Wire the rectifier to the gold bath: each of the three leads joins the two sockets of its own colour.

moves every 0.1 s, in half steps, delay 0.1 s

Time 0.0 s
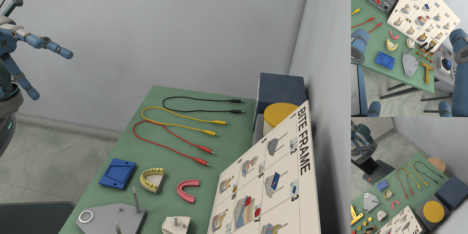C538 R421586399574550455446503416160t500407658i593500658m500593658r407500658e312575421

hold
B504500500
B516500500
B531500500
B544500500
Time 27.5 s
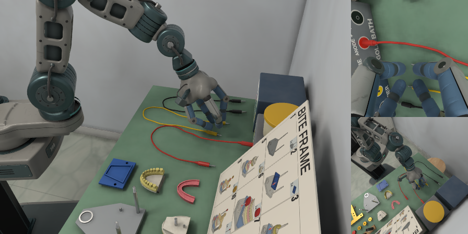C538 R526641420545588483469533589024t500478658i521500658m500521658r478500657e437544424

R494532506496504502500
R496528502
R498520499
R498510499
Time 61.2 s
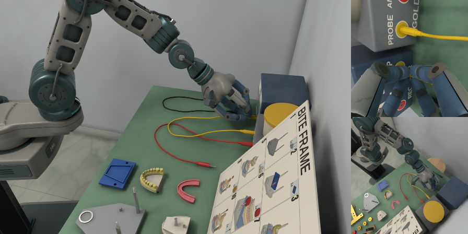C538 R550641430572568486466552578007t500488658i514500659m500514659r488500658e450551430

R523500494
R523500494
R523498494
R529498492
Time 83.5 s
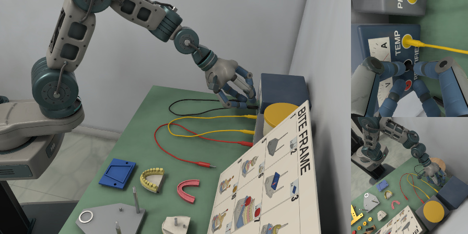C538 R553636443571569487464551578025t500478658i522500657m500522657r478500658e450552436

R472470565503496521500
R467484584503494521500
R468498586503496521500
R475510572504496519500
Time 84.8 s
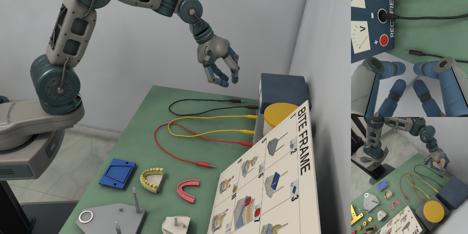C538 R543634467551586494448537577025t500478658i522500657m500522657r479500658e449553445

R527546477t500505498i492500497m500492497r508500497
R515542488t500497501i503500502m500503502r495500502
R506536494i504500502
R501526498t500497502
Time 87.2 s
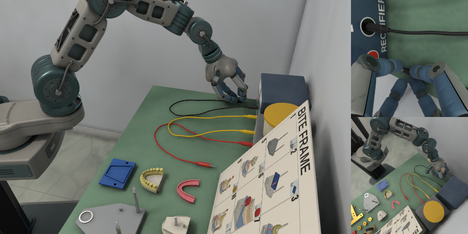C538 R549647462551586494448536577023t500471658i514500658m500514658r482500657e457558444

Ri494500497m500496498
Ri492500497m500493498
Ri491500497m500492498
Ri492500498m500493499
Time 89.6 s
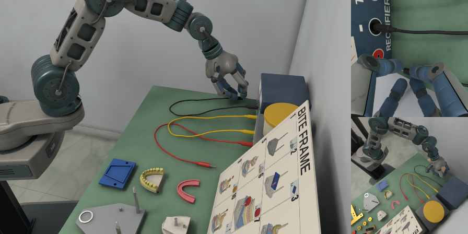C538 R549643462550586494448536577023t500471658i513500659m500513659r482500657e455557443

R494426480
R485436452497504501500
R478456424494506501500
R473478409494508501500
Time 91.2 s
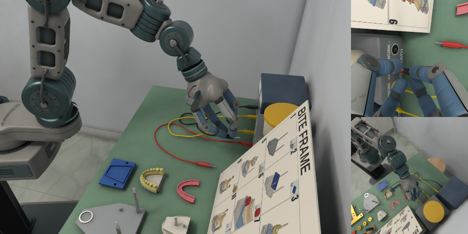C538 R531631398546585476460545580023t500471658i513500659m500513659r482500657e436544415

R495530485497504501500
R499520497
hold
hold
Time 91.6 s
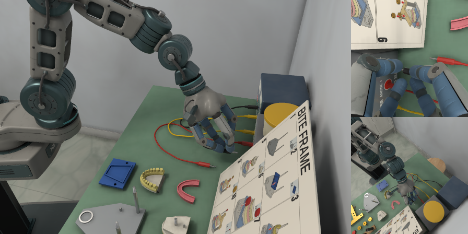C538 R529637393545585473462546580023t500471658i513500659m500513659r482500657e438545413

hold
hold
hold
R508504498501498498500
R519510496501496498500
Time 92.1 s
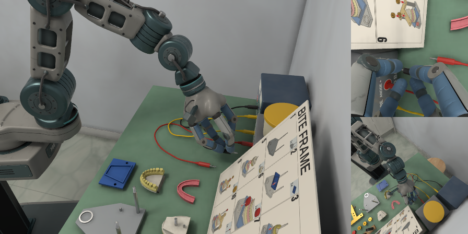C538 R530637393545585473462546580023t500471658i513500659m500513659r482500657e439545413

R524512492500494500500
R524510492
R523506494
R520504494
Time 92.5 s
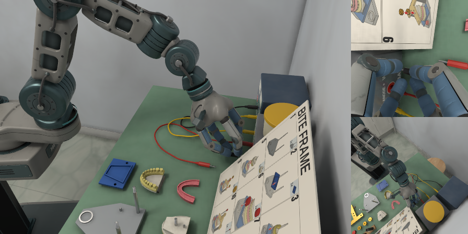C538 R535639391546585475459545579023t500471658i513500659m500513659r482500657e443546412

R519500493
R518498495
R514500497
R511500498
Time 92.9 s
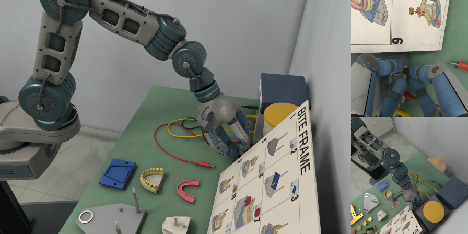C538 R539639390546585475459545579023t500471658i513500659m500513659r482500657e446548412

hold
hold
hold
Ri507500500m500507500
hold
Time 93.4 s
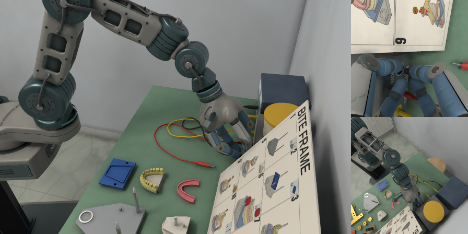C538 R539639390546585475459545579023t500471658i513500659m500513659r482500657e447548411

hold
Ri507500500m500507500
Ri508500500m500508500
Ri507500499m500507499
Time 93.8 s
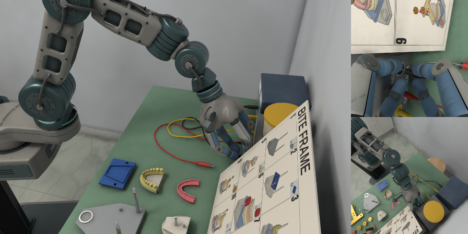C538 R540639390546585475459546579030t500471658i520500659m500520659r482500657e447548411

Ri507500499m500507499
Ri506500499m500505499
hold
hold
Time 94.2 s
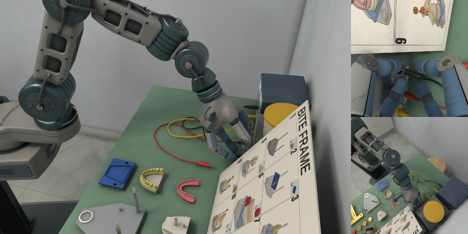C538 R540639390546585475459546579038t500471658i528500658m500528658r482500657e447548411

hold
R492504502498498489500
R483510504494496480500
R479514503493496474500
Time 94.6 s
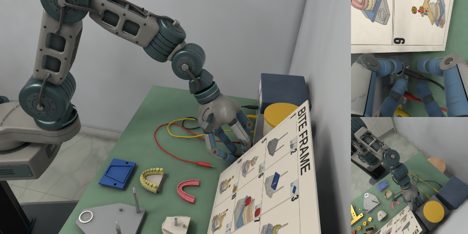C538 R539640390551582474461549578040t500471658i530500658m500530658r482500657e446548411

R483518504491496473500
R486520503491496473500
R491516503492496476500
R494510501
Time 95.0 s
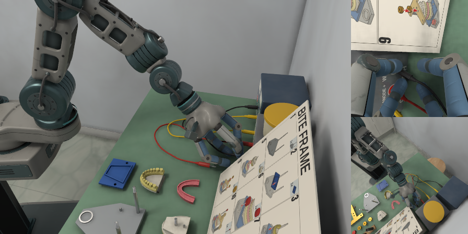C538 R536643391566569472469560574040t500471658i530500658m500530658r482500657e443546413

hold
hold
hold
R501496506
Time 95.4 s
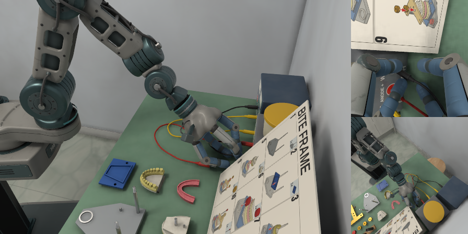C538 R535644391569567471471562573040t500471658i530500658m500530658r482500657e444547413

R503492509
R503494509
hold
hold
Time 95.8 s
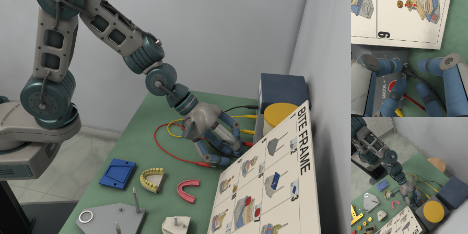C538 R536643392569567471471562573040t500471658i530500658m500530658r482500657e443547414

hold
Ri493500501m500493501
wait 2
Ri493500501m500493501
Ri493500500m500493500
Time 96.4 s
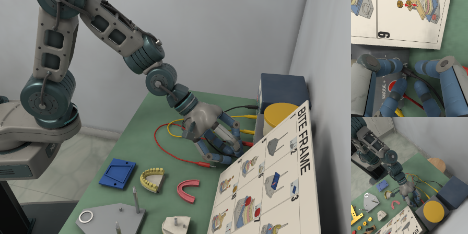C538 R536643392569567471471562573034t500471658i525500659m500524659r482500657e443547414

Ri493500500m500492499
Ri491500499m500490498
Ri491500498m500490497
Ri490500497m500490497
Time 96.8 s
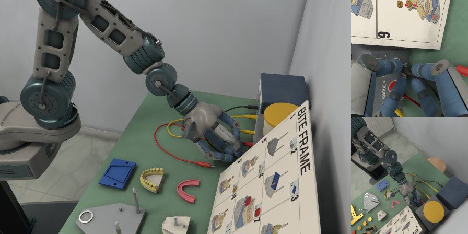C538 R536643392569567471471562573026t500471658i517500659m500516659r482500657e443547414

Ri489500496m500489496
Ri489500496m500489496
hold
R501498498
R502496497i489500495
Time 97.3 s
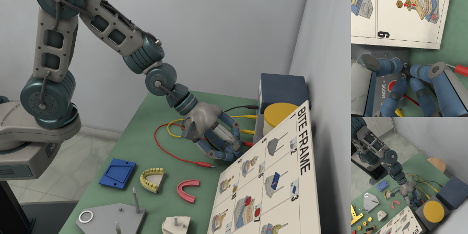C538 R536643392569567471471562573024t500471658i515500660m500514659r482500657e443547414

R503492492
R502490489499500497500
R504490491
R507496493
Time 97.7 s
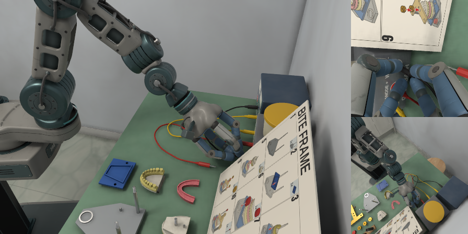C538 R536641391569566471471562573024t500471658i515500660m500514659r482500657e442546413

R510498495
R512500496
R515500495500500500500
R518500495
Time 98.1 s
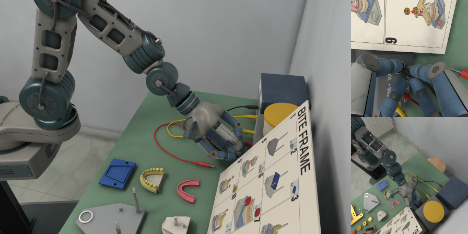C538 R537641390569566471471562573024t500471658i515500660m500514659r482500657e442546413

R518498495
R518498495
R518498495
R522498492
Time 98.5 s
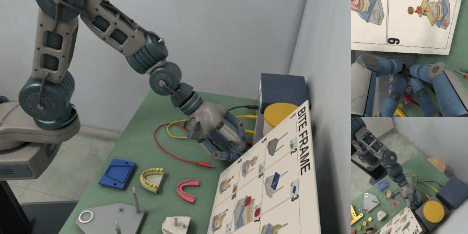C538 R539641390568567471471562573024t500471658i515500660m500514660r482500657e444547413

R520498494
R515498495
R509498497
R506498499
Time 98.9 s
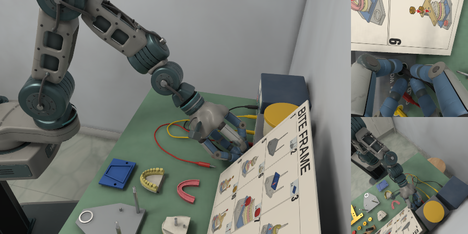C538 R539641390568567471470561573024t500471658i515500660m500514660r482500657e444547412

R501498498
R498500499
hold
R500498500
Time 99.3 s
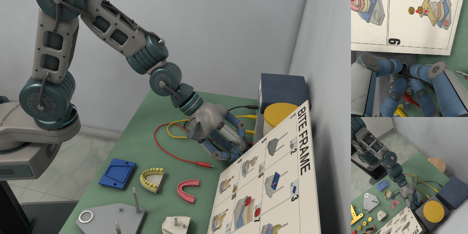C538 R539641390569566471471562573024t500471658i515500660m500514660r482500657e444547412

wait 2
Rt500507500i508500497m500508497r496500500
Ri509500497m500510497
Ri510500496m500510496r497500500
R499498502i505500499m500505499
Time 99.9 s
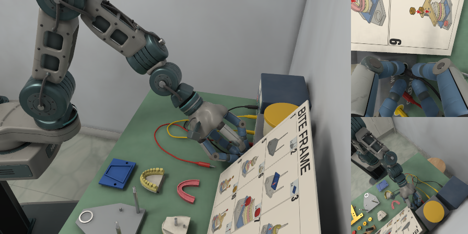C538 R539641390569566471471562573025t500477658i521500657m500521657r479500657e444547412

R499494502i500500501m500501500
R498484503502500501500m500498501
R494474506504502505500i498500501
R486464507508502510500
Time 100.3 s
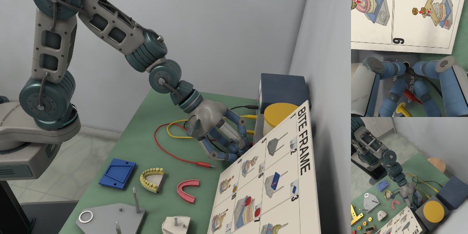C538 R538638390569567471471561574026t500478658i523500658m500523657r478500657e442546412

R470460509512504515500
R442464512516504520500
R420476517517504521500
R413492517517504521500
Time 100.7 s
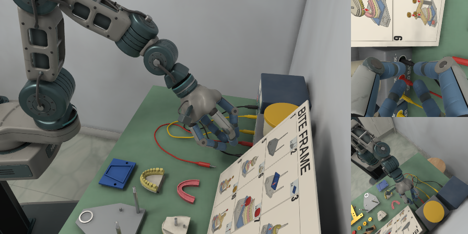C538 R529631393560577476467551579025t500478658i522500658m500522657r478500657e432543412

R418506516517504521500
R435512513516504520500
R455512507512504518500
R477508502508502513500
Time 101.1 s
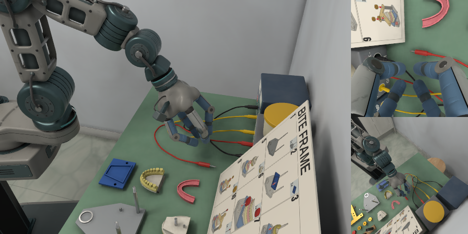C538 R514632396548586484463537585025t500478658i522500658m500522657r478500657e419542410

R493504500
hold
hold
R513516487t500502499i498500499r501500499
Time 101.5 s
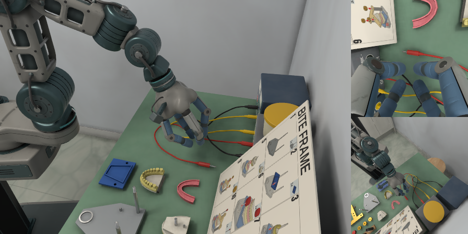C538 R512633396545588486462533586025t500478658i522500658m500522657r478500657e419542409

R524532475t500505498i493500497m500494498r506500497
R527546470t500501500i499500500m500499500r501500500
R522548474t500504498i494500497m500493497r506500497
R513544484498498499500t500507497i488500495m500488495r512500495
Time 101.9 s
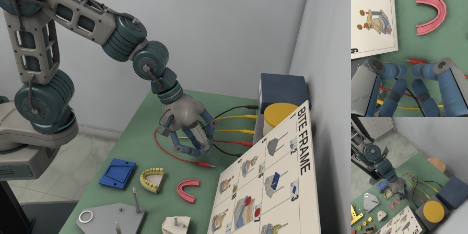C538 R516640391544589486462533586019t500481657i519500656m500519656r481500656e426542407

R504536493t500499501i502500501m500501501r499500501
R500526500
R499518502i508500504r492500504
R500508500
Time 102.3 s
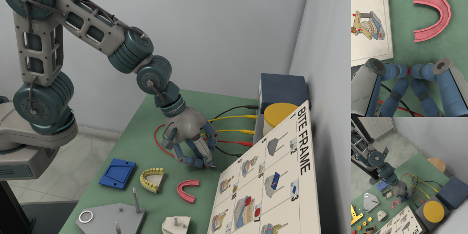C538 R517647390545588485461534586017t500481657i518500656m500517656r483500656e433544406

hold
hold
Rt500491500i493500500m500493500r502500500
hold
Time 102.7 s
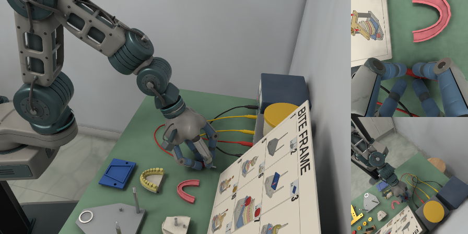C538 R517648390545588485461534586020t500480658i520500658m500519657r480500657e433544406

hold
Ri493500500m500493500
R500502500
Ri493500499m500493499
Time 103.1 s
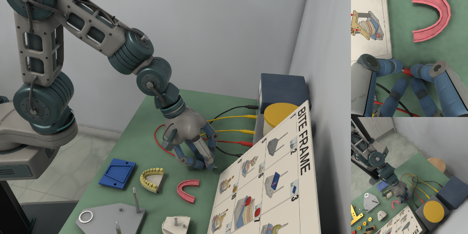C538 R517648390545588485461534586024t500472658i515500659m500515659r482500657e433544406

Ri489500497m500490497
Ri487500494m500488495
Rm500488494
hold
hold
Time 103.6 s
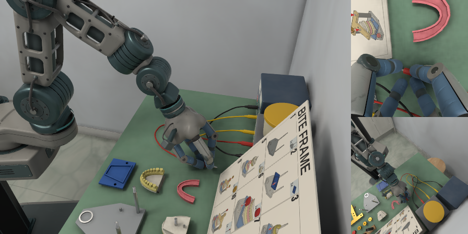C538 R517647390545588485461534586023t500471658i514500660m500513660r482500657e433544406

R500502500
hold
R501502498
hold
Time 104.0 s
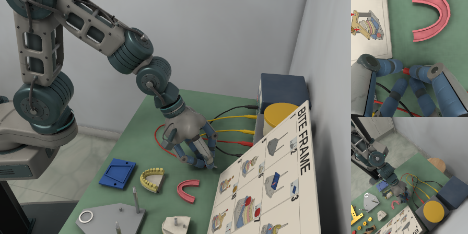C538 R517647390545588486461534586022t500471658i513500659m500512659r482500657e433544406

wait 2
R500500500
hold
R500498500
R500496500
hold
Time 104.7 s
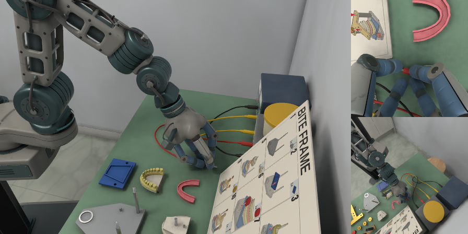C538 R517647390545588486461534586022t500471658i513500659m500513659r482500657e433544406

hold
hold
R500490500
R500480500
R500468500
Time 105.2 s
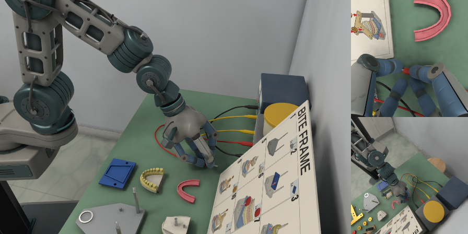C538 R517646390545588485461534586022t500471658i513500659m500513659r482500657e432543406

R502458501
R505440508501498498500
R507428519e468494517
R517436547500498500500e483498527
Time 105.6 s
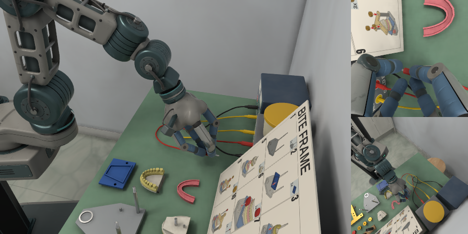C538 R518635391546588486461534586022t500471658i513500659m500513659r482500657e427542406

R530456574500496500500e504500534
R538478589
R537492593499496497500
R538500596499496497500
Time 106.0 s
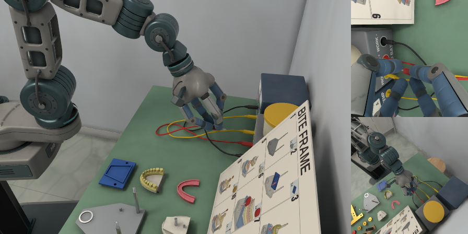C538 R524627406546588487459534585022t500471658i513500659m500513659r482500657e426542413

R539502594499496497500
R537506593499496497500
R536506595499494497500
R539506594
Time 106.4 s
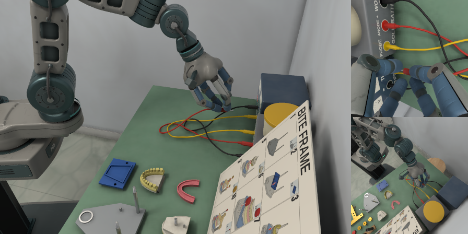C538 R531628426548587488457535583022t500471658i513500659m500513659r482500657e434544422

R539508594499496497500
R539512594499496497500
R538514589499496497500
R538522574501496498500
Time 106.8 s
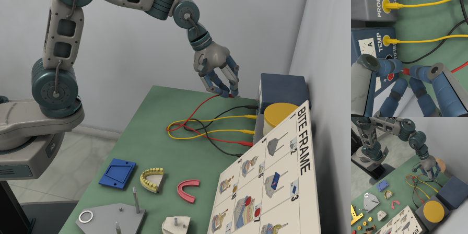C538 R539630446549587489455535582022t500471658i513500659m500513659r482500657e442547433

R535528556501496498500
R528530530
R518528509499498497500
R508518498
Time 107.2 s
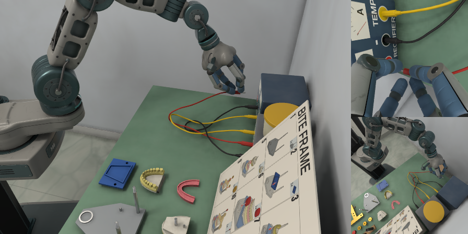C538 R546636457550586490454536581022t500471658i513500659m500513659r482500657e450552441

hold
hold
hold
R512506496
R526510493
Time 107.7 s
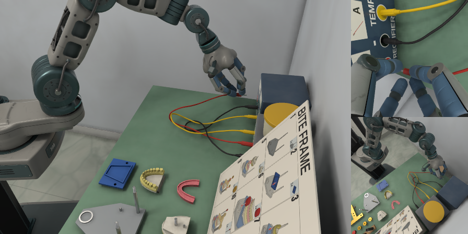C538 R547637456550586491453536581022t500471658i513500659m500513659r482500657e452553441

R532512492502502501500
R530510493
R528504494
R523502494500500500500
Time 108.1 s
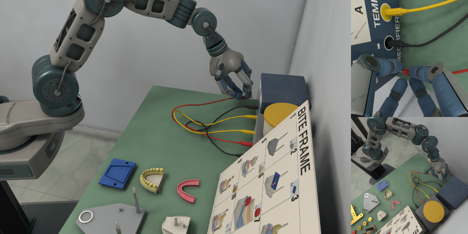C538 R552639455550586491454535581022t500471658i513500659m500513659r482500657e457557441

R518500495
R514500497
hold
hold
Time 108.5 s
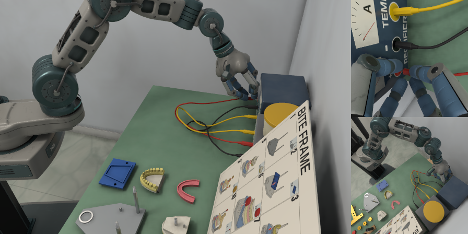C538 R556640454549586491454535581023t500471658i513500659m500513659r482500657e460559441

hold
R503500499i507500500m500507500
hold
hold
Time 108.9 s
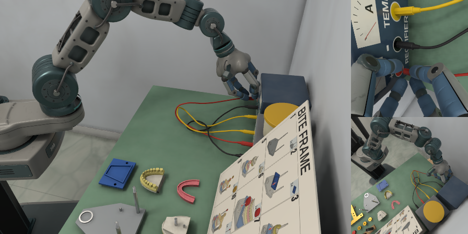C538 R557639454550586491454535581023t500471658i513500659m500513659r482500657e460559441

Ri507500500m500507500
Ri507500500m500508501
Ri509500501m500509501
Ri508500500m500507500
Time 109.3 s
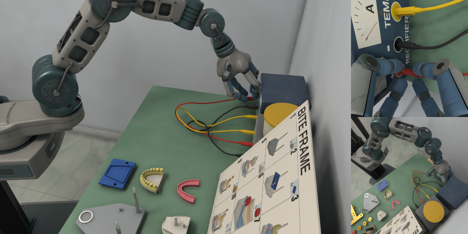C538 R557640454550586491454535581031t500471658i522500659m500522659r482500657e460559441

Ri506500499m500506499
hold
Rm500502499
Ri501500499m500501499
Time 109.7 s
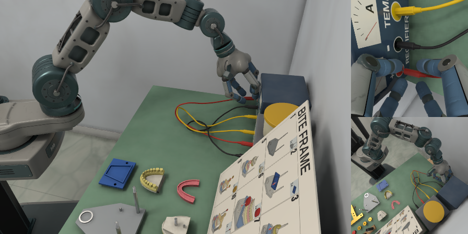C538 R557640454550586491454535581039t500471658i529500659m500529659r482500657e460559441

hold
R497500501498500499500
R492502502497500491500
R485504505496500481500
R482506502494500472500
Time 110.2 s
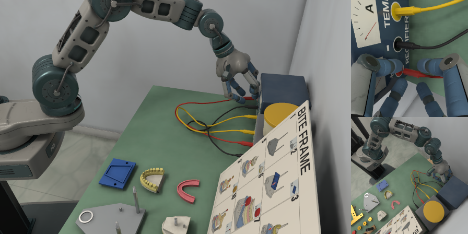C538 R556640454552585490455537581040t500471658i530500658m500530658r482500657e459559442

R482508502493500470500
R484510502492500471500
R486510503495500475500
R492506502497500486500
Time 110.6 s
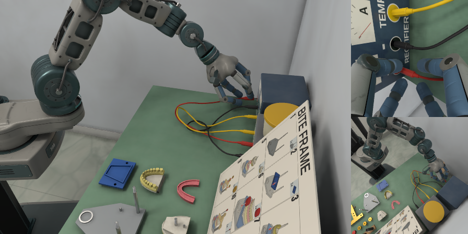C538 R553641455568572487464549579040t500471658i530500658m500530658r482500657e453555444

R497502501499500494500
hold
hold
Ri493500501m500492500
